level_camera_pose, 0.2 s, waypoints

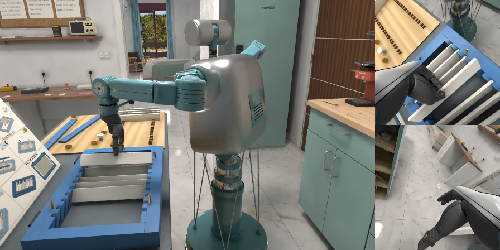R 187 545 1702, 7 100 -4, -84 8 54, 96, tips 15 -12 123, 21 106 124, 4 106 125. L -245 377 809, 5 78 -62, 5 -62 -78, 3, tips 15 -38 124, 21 -56 125, 4 -56 125. Base. Camera 1340, -1 33 94, 100 2 0
R547636675507600496416508554096t500500500i500500500m500500500 L439594452505578438505438422003t500500500i500500500m500500500 B500500500

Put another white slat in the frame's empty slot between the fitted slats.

L439594452505579438504438421000t502486495i499508496m500506497
